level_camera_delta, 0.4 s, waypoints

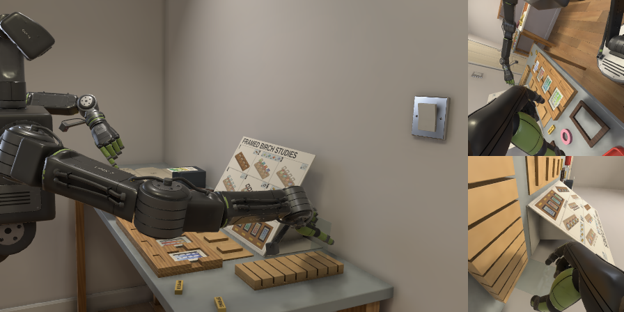R 219 376 1118, 74 56 38, -45 -1 89, 41, tips 15 8 125, 15 85 126, 6 43 69, -10 41 61, -22 40 55. L -388 290 1536, 40 90 16, -35 -1 94, 64, tips 15 7 124, 15 -100 125, 6 -44 75, -10 -40 66, -22 -39 59. Base. Camera 461, 0 16 99, 100 -3 0

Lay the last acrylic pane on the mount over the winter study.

R393494465474501550485t500503500i500497500m500500501r500500501l501499501 L500500500500500500499t500500500m500500500r500500500l500500500 B500500500
